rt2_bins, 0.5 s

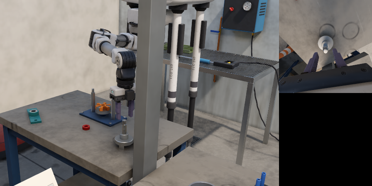R 772 349 135, 0 0 -100, -94 33 0, 44. Base. Camera 1694 1130 651, -75 -58 -33, -62 78 4

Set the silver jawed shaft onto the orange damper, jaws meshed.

0 127 128 88 128 128 128 152 128 128 128
